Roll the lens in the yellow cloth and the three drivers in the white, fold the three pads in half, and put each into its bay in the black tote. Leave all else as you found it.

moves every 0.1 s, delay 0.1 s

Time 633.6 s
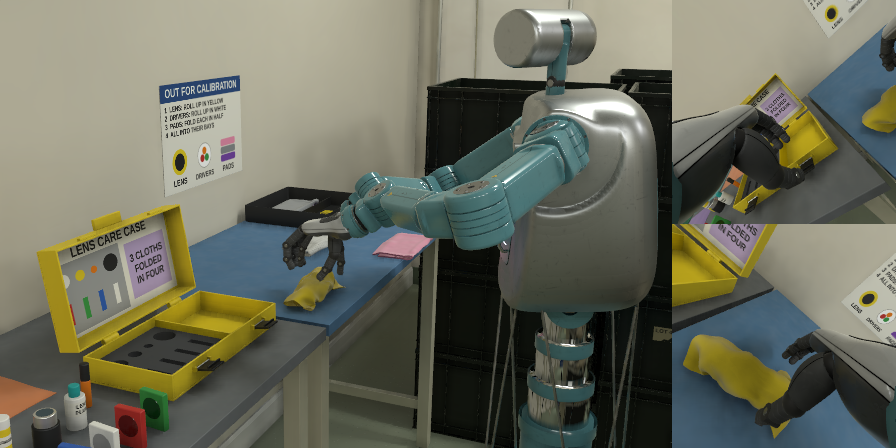C515 R493642690490599495408492539085t515497624i521597625m504597625e572605734 L489621619468594511589534470044t515483625i521423625m504423626e558573540

R503488508496500502500
R503490507496499502500
R502492506497499502500
R501494504498500501500
hold
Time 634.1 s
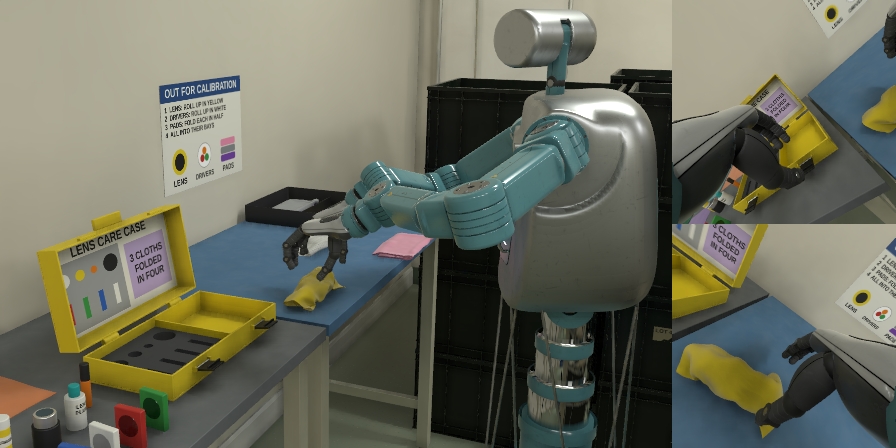C515 R495636693486598488408491539086t515497624i521597625m504597625e575606740 L489621619468594511589534470044t515483625i521423625m504423626e558573540

R500499500499500500500
R500500500
hold
L500500501t500502500i500498500m500498500
L498500506502501498500
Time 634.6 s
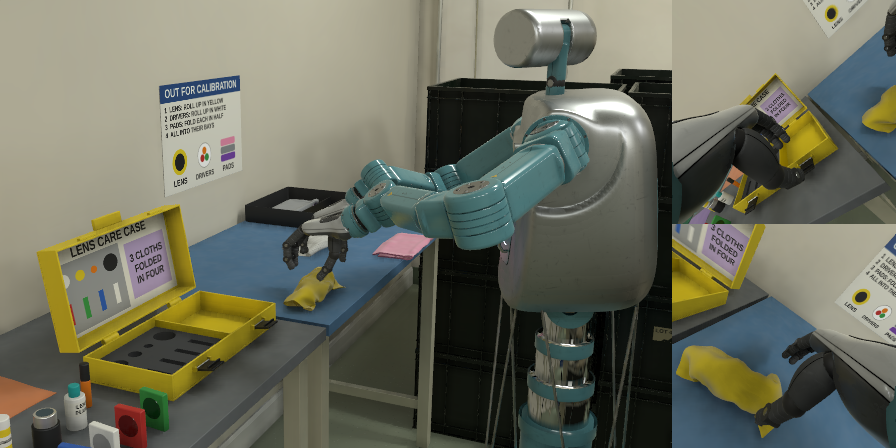C515 R495636693486598487408492539086t515497624i521597625m504597625e575606741 L489621619468594511589534470045t515483625i521423625m504423626e558573540

R500501500 L497501512505502497500t500503500i500498500m500498500
L496502516507503496500t500503500i500497500m500497500
R500502500499500500500 L495503519507503495500
R499502500 L494503521508504494500t500504500i500496500m500496500
R499502500499500501500 L494504523509504493500t500503500m500498500
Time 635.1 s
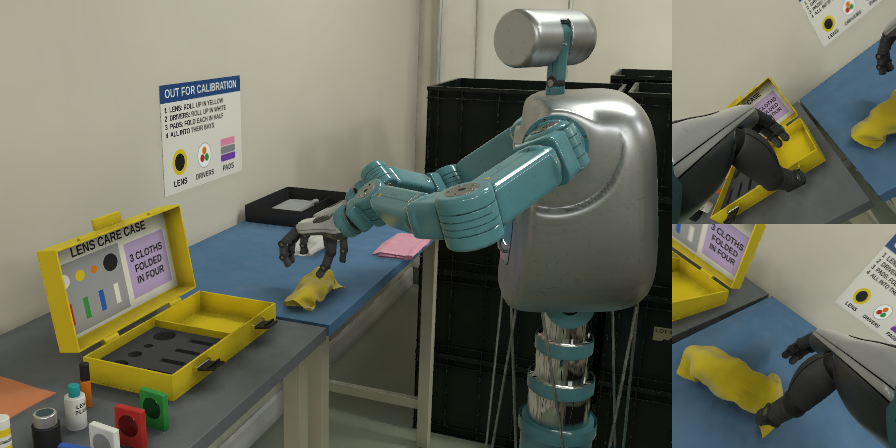C515 R495636693486598487408492539086t515497624i521597625m504597625e576606741 L487622627476595522590530470052t515487625i521420625m504419626e554574543

R500502499 L494504524509504493500t500505500i500495500m500495500
R500503499499500500500 L495505525510504493500t500502500i500498500m500498500
R499504500 L495506525510504493500t500505500i500495500m500494500
R499504500499500500500 L495507526509504493500t500503500i500498500m500497500
R500503499 L496508526509503493500t500506500i500494500m500494500e487504516
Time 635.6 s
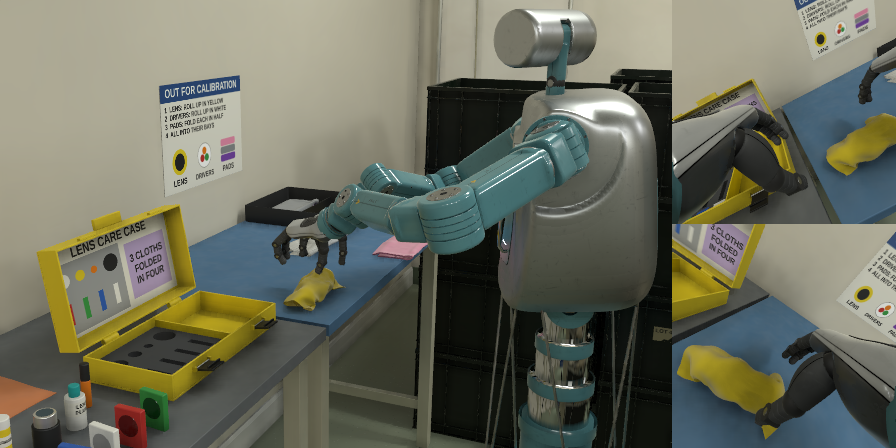C515 R494638693485598485408492539086t515497624i521597625m504597625e576607741 L485625641491592539592523467064t515492625i522414625m504413626e548578550

R500503499499500500500 L496509525509503493500t500503500i500497500m500498500
R500504499 L497509524508503493500t500505500i500495500m500496500
R499504499m500499500 L498509523507502493500m500497500
R499504499 L499509521506502494500t500503500i500497500m500497500
R499505499499500499500 L500510519505502495500t500502500m500498500
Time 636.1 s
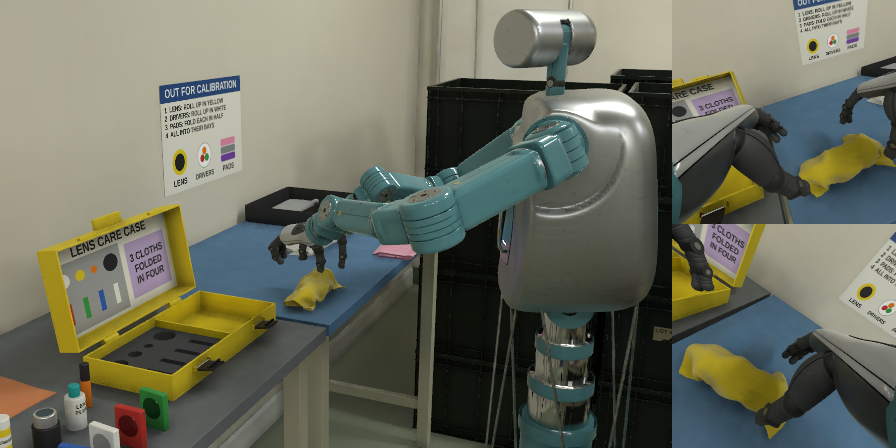C515 R494640692485598484408493539085t515497624i521597625m504597625e577608741 L484629655505585552592516465075t515498625i522408625m504408626e542580559

R500506499 L501512518504502495500
R500506499t500501500i500499500 L502514517503502495500t501501500i499499500m500499500
R500507498 L502517517503502495500
R500508498e499499499 L502520516503502495500i500499500
R499509498500500499500 L502521515502501495500
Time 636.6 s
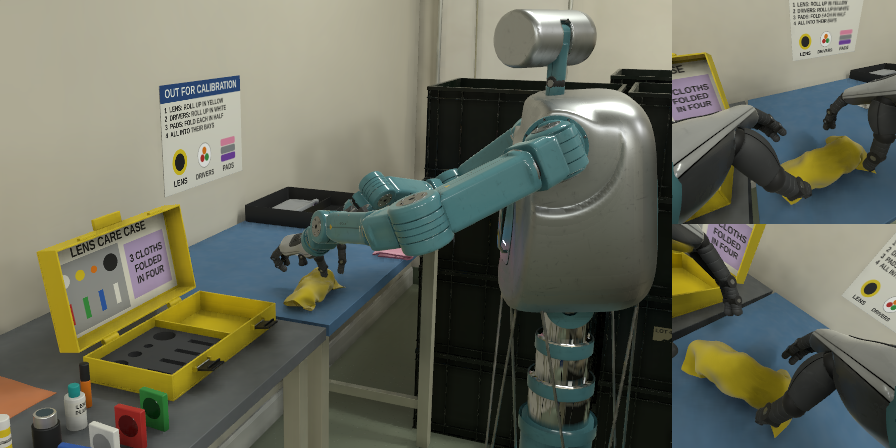C515 R494643692486598483408494539084t515498624i521596625m504596625e577609740 L485637665516580558592509462079t515500625i521406625m504407626e538584567

R499508499t500501500m500499500 L502521514502501496500t500501500m500499500
R500508498 L502518512
R500508499t500502500 L502515510501501499500t499500500i500501500m500500499
R500508499t500501500i500499500m500499500 L502512508t500499500
R499507499t500502500i500497500m500498500 L502511506500500499500t500498500m500501500
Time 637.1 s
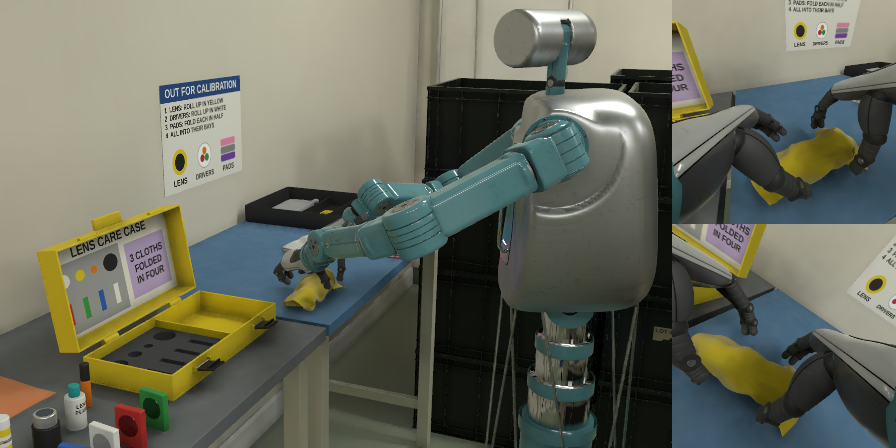C515 R494648691487598483408494539082t515499624i521596625m504595625e577609739 L486646671521578560592505461079t515501625i521406625m504406625e537588575

R499507499t500505500i500498500 L502510505t500497500i500503500m500501500
R500507499t500509501i500496501m500497501 L502509505t500499500i500502500m500503501
R500506499t500502500i500499500m500499500 L501507504t500498500i500502500m500502500
R499505499t500504500i500497500m500498500 L501505504t500493500i500505500m500503500
R500504499t500499500i500500499m500498500 L501504503t500501500i500501500m500501500
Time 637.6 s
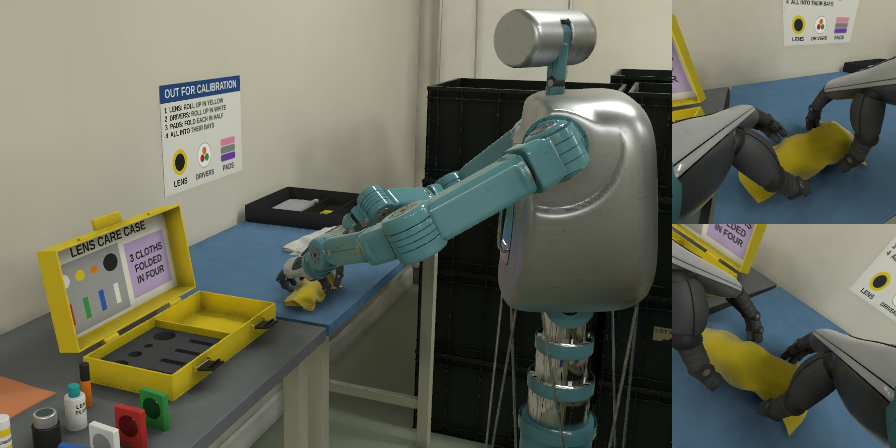C515 R493651690487598483408494539072t515505625i521592626m504593625e578610738 L487651674521577559592505461074t515498625i521409625m504409625e537591579

R500503499t500501500m500499500 L501503502t500495500i500504500m500503500
Rt500498500i500499500m500498500 Lt500501500i500499500m500501500
R500500500i500498500m500498500
Rt500499500m500499500 Li500501500m500501500
Rt500501500 Lt500499500
Rt500506500i500497500m500498500 Lt500494500i500505500m500502500
Rt500502500m500497500 Lt500501500i500501500m500501500
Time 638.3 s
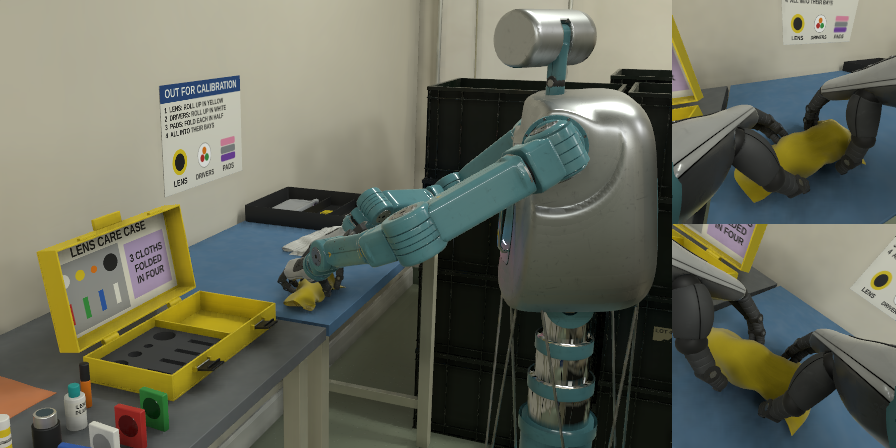C515 R493652690487598483408494539070t515505625i521589625m504590625e578611737 L488652675521577559592505461068t515495625i521412625m504411625e537592579

Rt500504500i500496500 Lt500495500i500504500m500503500
Rt500509500i500492500m500496500 Lt500499500i500501500
Rt500515499i500489500m500494500 Li500502500m500501500
Rt501515498i500489499m500493499 Lt500492500i500506500m500503500
Ri500492499m500493499 Lt500501500i500501500m500501500
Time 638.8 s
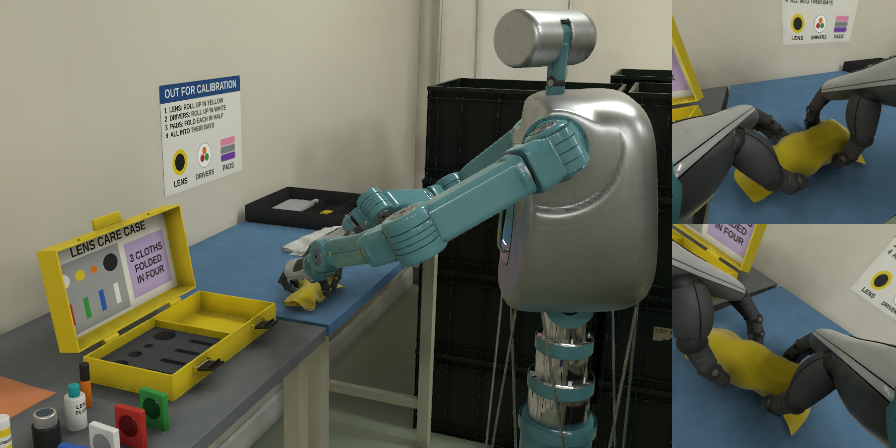C515 R493652690487598483408494539052t515515625i521580625m504585625e578611737 L487652675521577559592505461061t515491625i521416625m504414625e537592579

Rt500505499i500494499m500494499 Lt500496500i500504500m500503500
Rt500503500i500496500m500496500 Lt500499500i500501500m500503500
Rt500502500 Lt500497500i500503500m500501500
Rt500501500 Lt500491499i500507500m500503500
Rt500502500 Lt501485498i500511499m500506499
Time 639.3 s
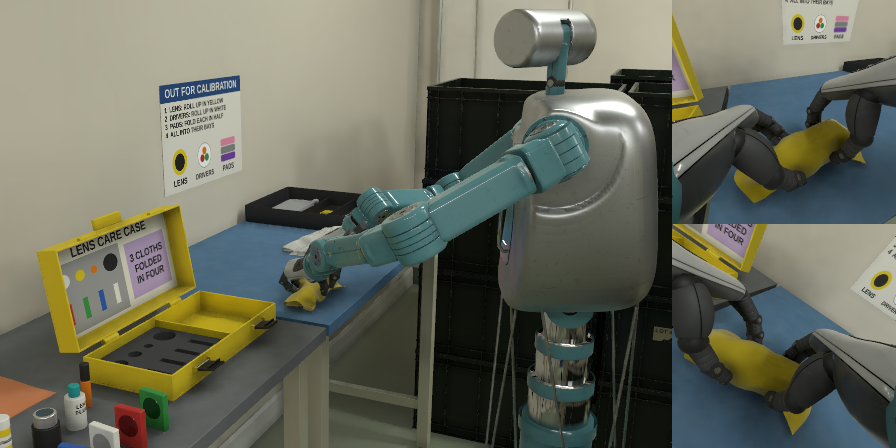C515 R493652690487598483408494539043t515519624i521576625m504578625e578611737 L487652675521577559592505461053t515487625i521420625m504418625e537592579

Rt500502500i500498500 Lt501484497i500511498m500507499
Rt500506499i500495499m500498500 Lt501485497i500511498m500507499
Rt501512498i499492499m500496500 Lm500506499
Rt501515497i499489498m500495499 Li499511498
Rt501516497m500495499 Lt501485497i499512498m500505499
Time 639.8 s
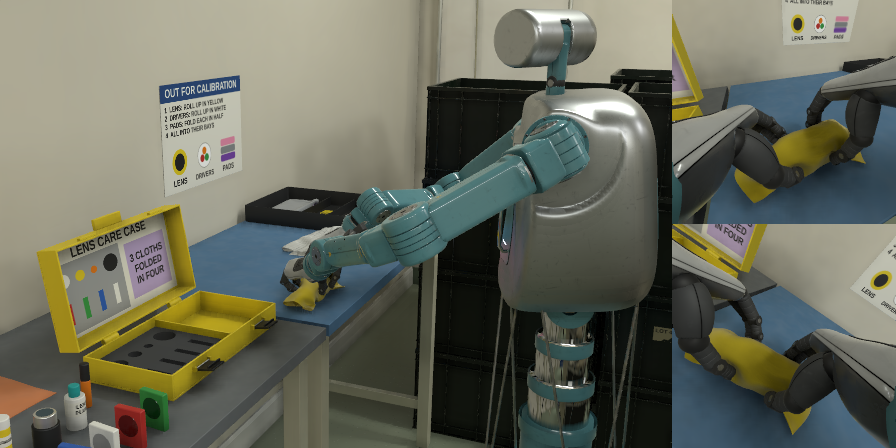C515 R493652690487598483408494539043t515518624i521575625m504576625e578611737 L487652675521577560592505461042t516481624i522425625m504423625e537592579

Lm500505499
Rm500495499
hold
Lm500505499
Rm500495499
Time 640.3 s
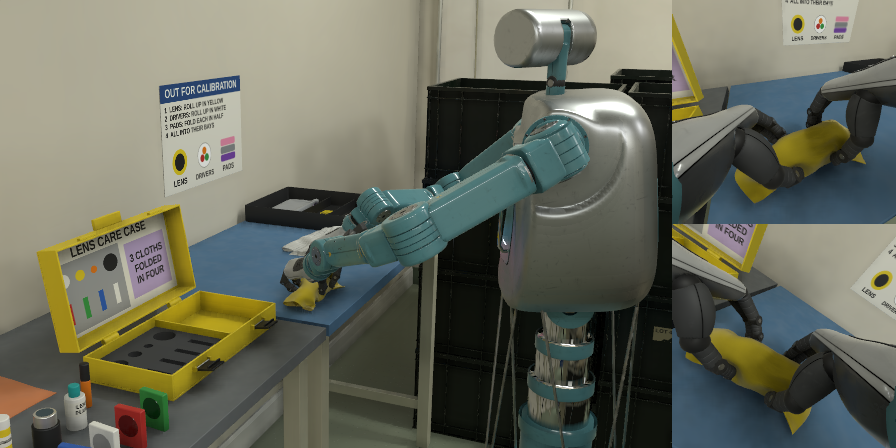C515 R493652690487598483408495539042t515518624i521575625m504576625e578611737 L487652675521577560592505461041t516481624i521426625m504424625e537592579

R499500500500500500500
Lt500484497
hold
hold
Ri500489498 Lm500506499
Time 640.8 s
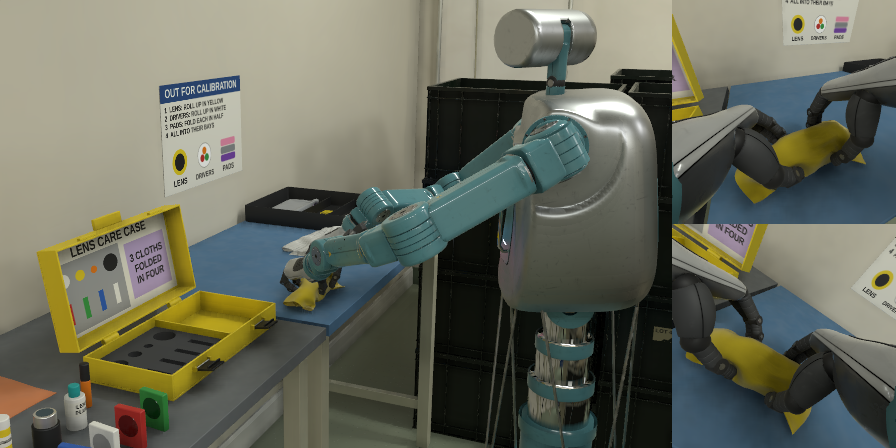C515 R493652690487598483408495539042t514518624i521575625m504575625e578610737 L487652675521577560592505461041t516481624i521426625m504424625e537592579

hold
Rt502517497m500495499
hold
R500500500
Li499511498
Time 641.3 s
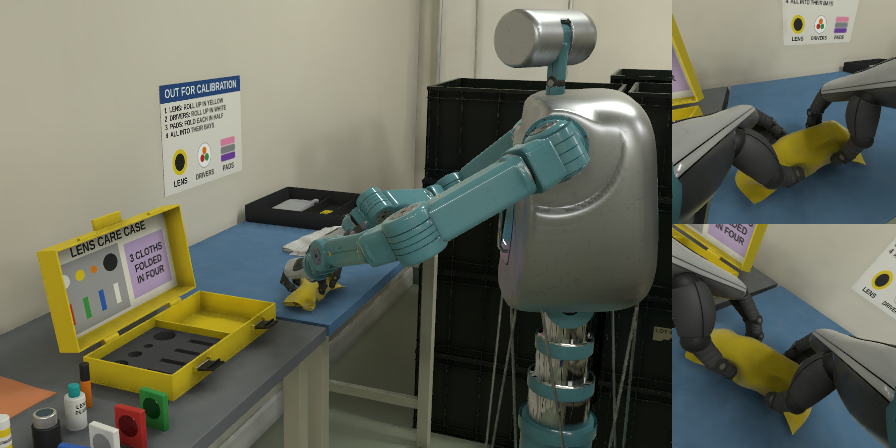C515 R493652690487598483408495539042t514518624i521574625m504575625e578610737 L487652675521577560592505461041t516481624i521427625m504424625e537592579

hold
hold
L500502499i500511498
hold
hold
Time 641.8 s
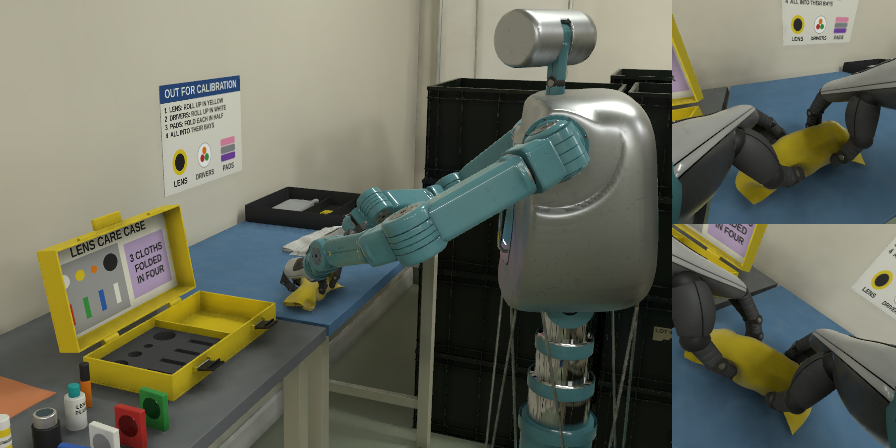C515 R493653690487598483408495539042t514518624i521575625m504575625e578611737 L487651675521577560592505461041t516481624i521427625m504424625e537592579

Lt500483497i499511498
hold
hold
hold
hold
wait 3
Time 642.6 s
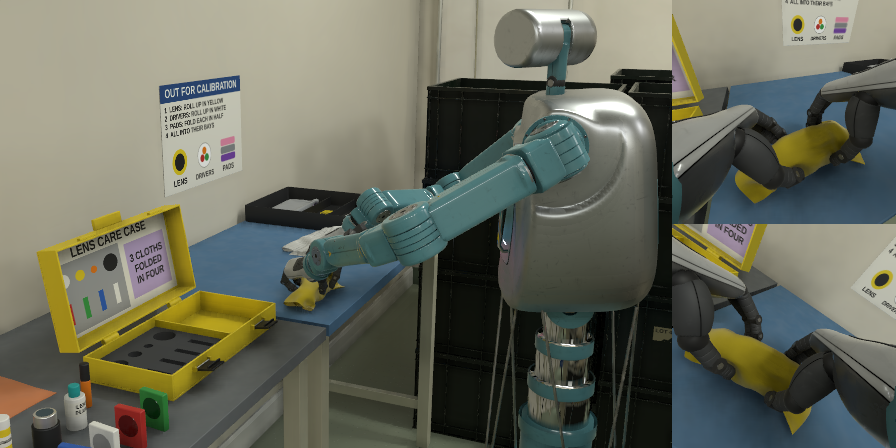C515 R493653690487598483408495539042t515519624i521575625m503576625e578611737 L488651675521577560592505461041t516482624i521428625m504425625e537592579

hold
hold
hold
hold
hold
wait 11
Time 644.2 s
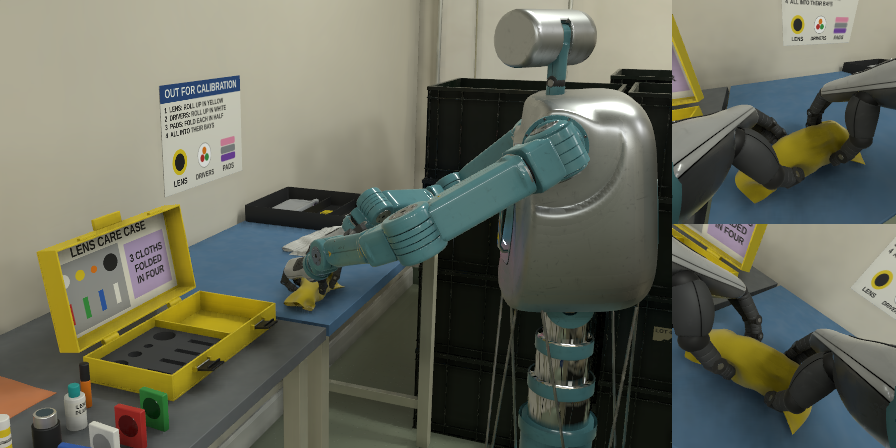C515 R493653690487598483408495539042t515519624i521575625m503576625e578611737 L488651675521577560592505461041t516482624i521428625m504425625e537592579

hold
hold
hold
hold
hold
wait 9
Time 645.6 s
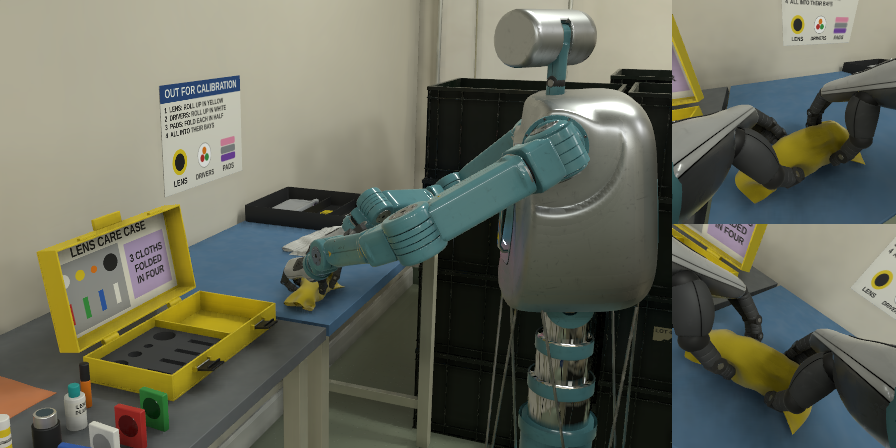C515 R493653690487598483408495539042t515519624i521575625m503576625e578611737 L488651675521577560592505461041t516482624i521428625m504425625e537592579

hold
hold
hold
hold
hold
hold
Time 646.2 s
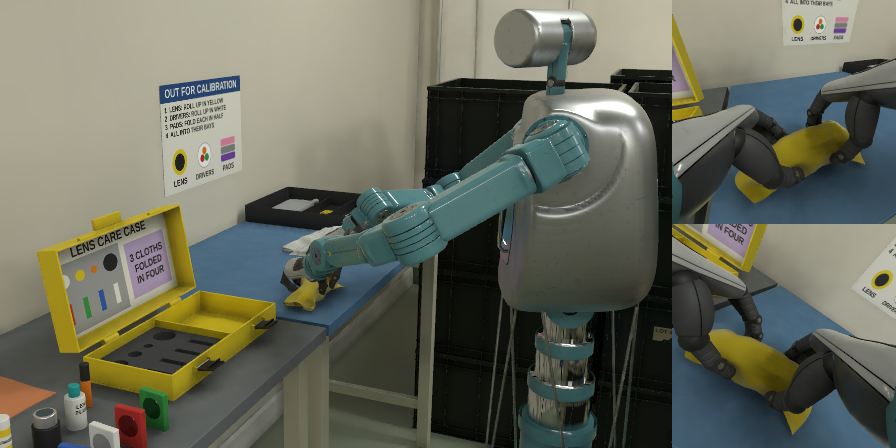C515 R493653690487598483408495539042t515519624i521575625m503576625e578611737 L487651675521577560592505461041t516482624i521428625m504425625e537592579

hold
hold
hold
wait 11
R500498500 L500501500
R499497500 L499500500
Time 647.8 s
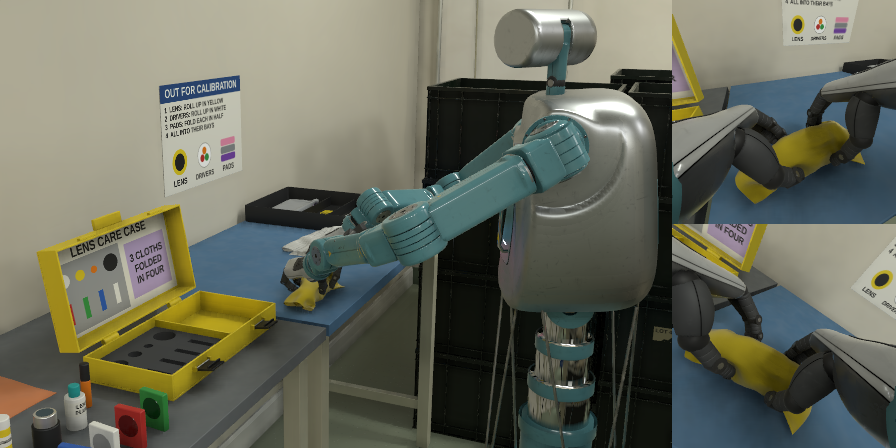C515 R493653690487598483408495539042t515519624i521575625m503576625e578611737 L487651675521577560592505461040t516482624i521428625m504425625e537592579

R499495501 L499498501
R499494501 L499496501e498495500
R499492501 L499494501
R499491500 L499492500t501485497i500509498
R499491500 L499492500t500491499i500506499m500503500
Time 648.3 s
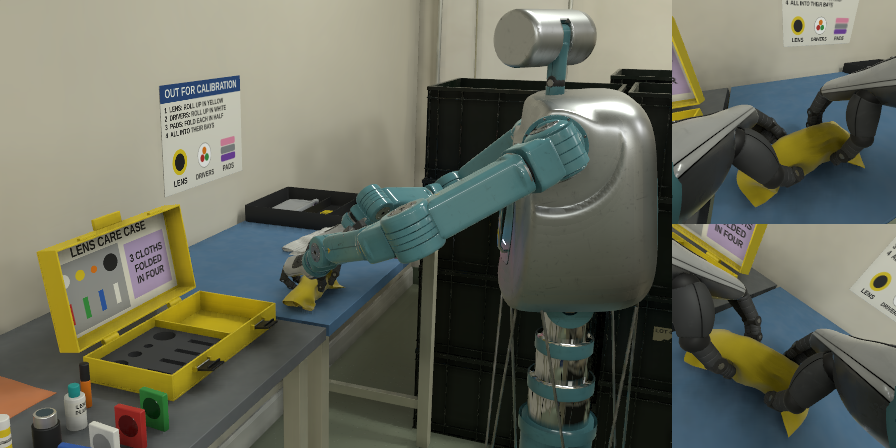C515 R493650690487598483408495539042t515519624i521574625m503576625e577610737 L487650675521577559592505461039t516480624i521428625m504425625e536590579

R499491501m501494499 L499492501
R499490501t501512498i500493499m501496499 L499490502
R498488502t500505499i500498500 L499488502t500497500i500503500m500503500
R498487502t500499501i500499501m500498500 L498485502500499500500
R498485503500499500500t500500501 L498484503m500502500
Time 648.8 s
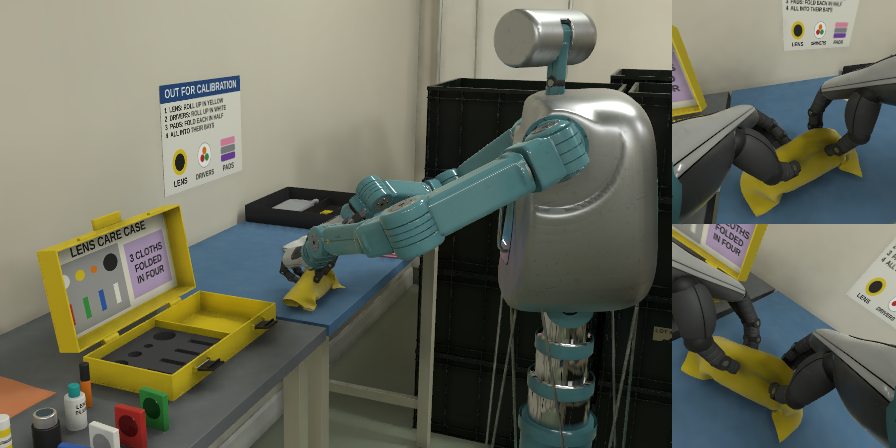C515 R492645691487598483408495539023t516531622i521567624m504571624e576608738 L487644675521578559592505461025t516472624i521434624m504429625e536588578

R497483504500498500500t500504500i500496500m500497500 L498483504500499500500t499505501i500495501
R497483505t500506499i500496499m500496500 L498482504500498500500i500495501m500501501
R497484506500498500500t499494501i500504501m500500501e495490507 L498483504500498500500
R497484505e495490508 L498484505500498500500
R498487505500498500500 L499488505
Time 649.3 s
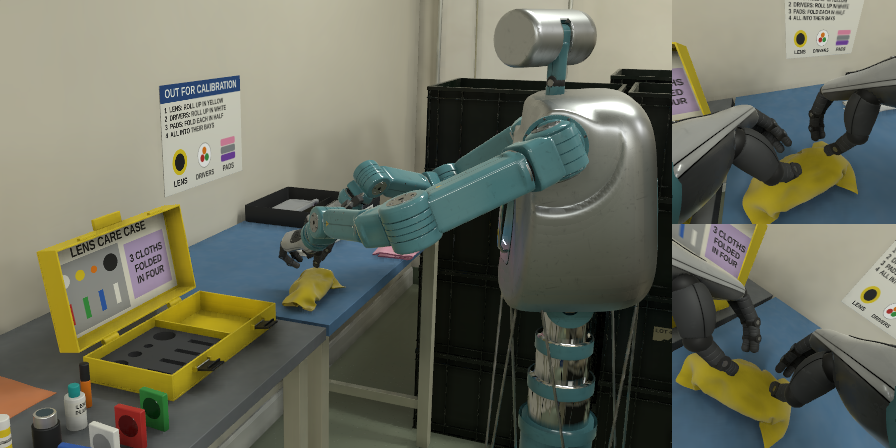C515 R491636693487598483407495537018t516532623i521564624m504567625e574604741 L485635677520578560593505464029t515475624i521431625m504431626e535586578

L500494503
hold
hold
Rt500498500i500502500m500502500 L500500499t500501500i500498500m500498500
Rt500497500i500503500m500503500 L499501498t500502500
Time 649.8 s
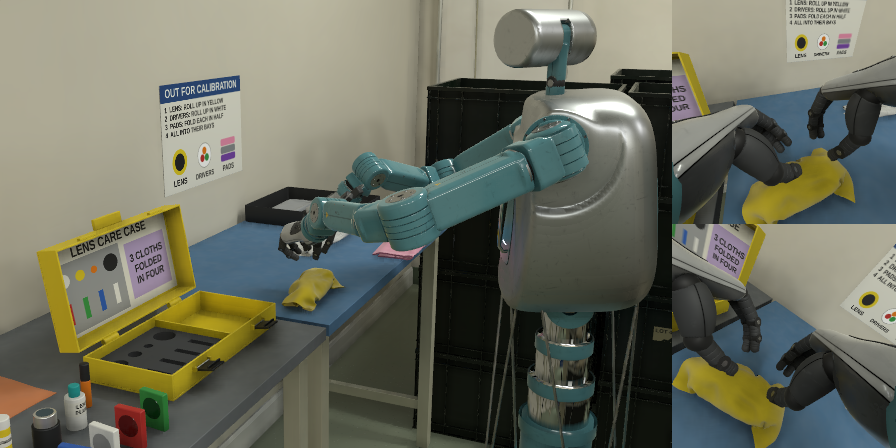C515 R490633694488598482406494535029t515525624i521569626m504569625e573603742 L485632678519578560593505464030t515476625i521431625m504431626e534585578

R501501499499501500500t500495500i500505500m500505500 L499502497499501500500t500504500i500496500m500496500
R501502499t501497500i500502500m500502500 L499502496t500502500i500499500m500498500
R501502499499501500500t501494500i500506500m500506500 L499502496t500506500i500494500m500494500
R502503499t500497500i500502500m500502500 L499503496499500500500t500502500i500498500m500498500
R502503499499501500500t500493500i500507500m500507500 L499504496499501500500t500507500i500494500m500494500
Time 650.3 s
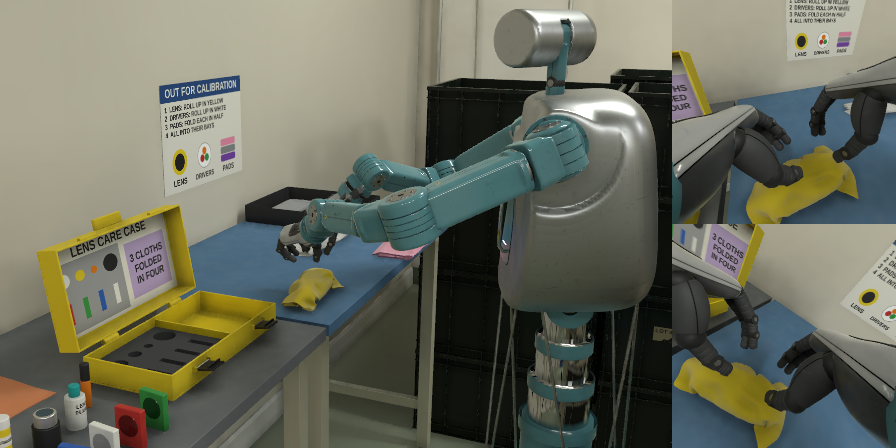C515 R491633694487597481407495536041t515519624i521575626m504575625e574603742 L485633677520578559593504464040t515480625i521426625m504425626e534585577

R501504500499501499500t500498500i500502500m500502500 L499504496499501500500t500502500i500499500m500499500
R500504499t500493500i500506500m500507500 L499504497499501500500t500507500i500494500m500494500
R501504498499501500500t500498501i500501500m500501500 L499505497t500501500i500499500m500499500
R501505499t500493500i500507500m500506500 L500505497499501500500t500506500i500494500m500494500
R501505499499501500500t500498500i500502500m500501500 L500506496t500501500i500498500m500499500
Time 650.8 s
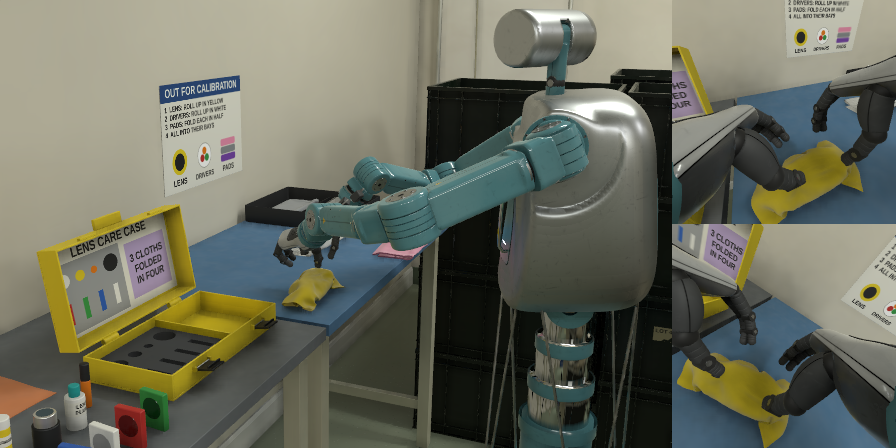C515 R492635693488597480408496538054t515512624i521581626m504581625e574604742 L484635675520579558592504462050t515486625i521421625m504420626e534584577

R501506499t500494500i500507500m500507500 L499506497499500500500t500507500i500493500m500493500
R501506499498500499500t500498500i500502500m500502500 L500506497499500499500t501502500i500499500m500499500
R501506499t500493500i500507500m500507500 L500506498499501499500t501507500i500494500m500494500
R501506499499501500500t500497500i500502500m500502500 L500507498499501500500t500502500i500498500m500498500
R500507499t500492500i500507500m500507500 L500507499499500500500t500507500i500493500m500493500
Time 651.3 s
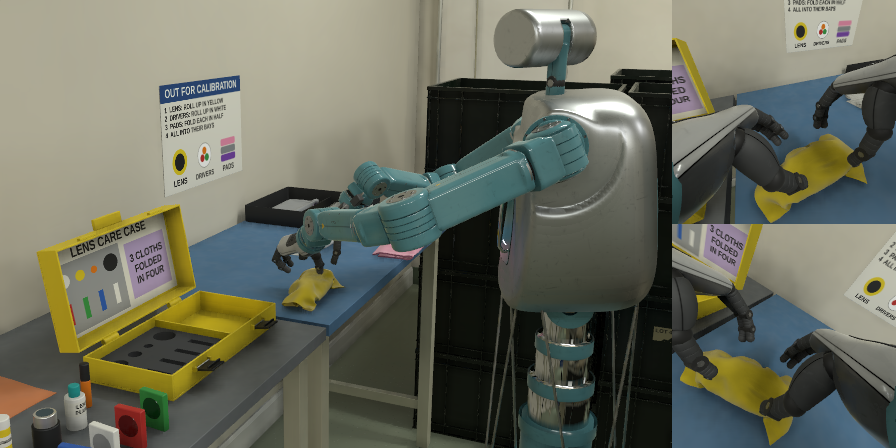C515 R492639693488597478408498539068t515506624i521589626m504588625e575606741 L484639673522580556592502461063t515492625i521414626m504414626e535585577

R500507499499500500500t500497500i500502500m500503500 L500507499499500500500t500503500i500497500m500497500
R500508499t500493500i500507500m500508500 L500508500499500500500t500508500i500493500m500493500
R500509499499500499500t500497500i500503500m500504500 L501509501499500500500t500504500i500497500m500497500
R500511498t500492500i500508500m500508500 L501510501499500500500t500508500i500492500m501492500
R500513498499500500500t500497500i500503500m500503500 L501512502499500499500t500503500i500496500m501496500
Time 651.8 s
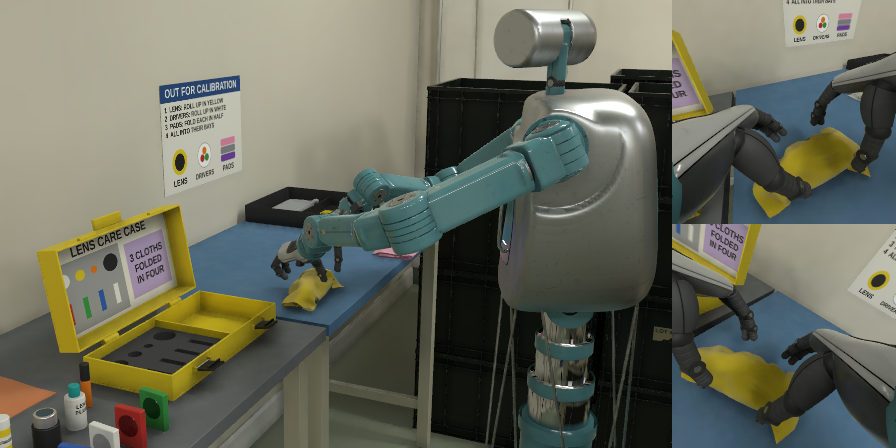C515 R492643692489596476408499539083t515498625i521596626m504596626e576607740 L484643673522581554592502461079t515500625i521407626m504407626e535587578

R500514499499500500500t500493499i500506499m500507500 L501513503499500499500t500507499i500492499m500491499
R500514499t501496499m500504500 L501512503t500504500i500496500m500496500
R500513499499500500500t501496499i500504499m500505500 L501511502499500500500t500506499i500496500m500494500
R499511499 L501511502i500498500
R499510499t500499500 L501510502
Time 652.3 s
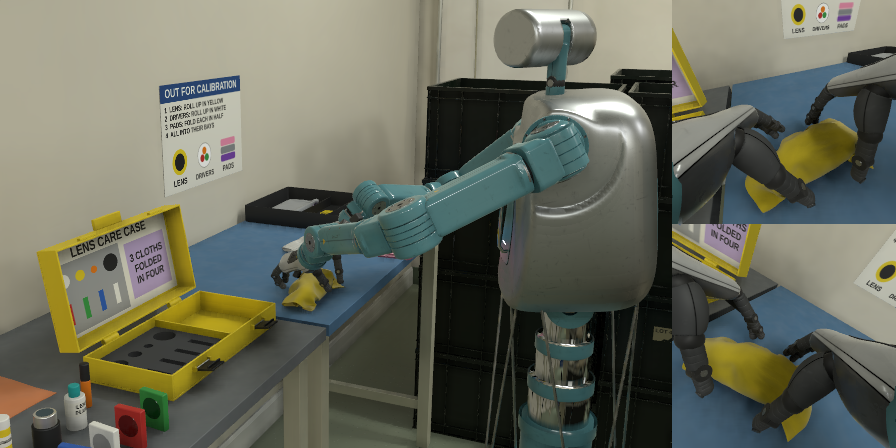C515 R492650691489596475408500539096t515490624i521603625m504604626e578610739 L485649674523582553592500461096t515509624i522397625m504397626e535589581

R500509498m500500499 L501509502
R500508498 L500508501
R499507499t500501500m500499500 L500507501t500499500m500501499
R499505499 L501506502
R500504499 L501504501
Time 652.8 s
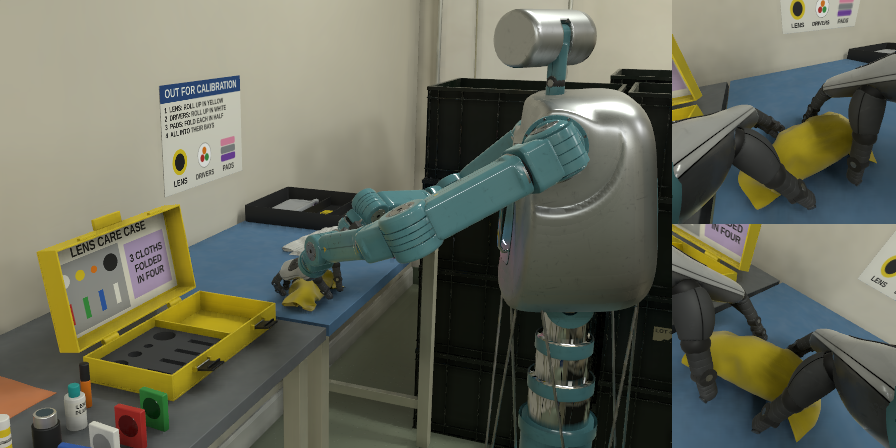C515 R492655690489596474408500539096t515490624i521603625m504604625e579611737 L485654675523582553592500461096t515509624i522397625m504397625e536592583

L500502500
hold
hold
Rt500501501i500499501m500499500 Li500501500
hold
hold
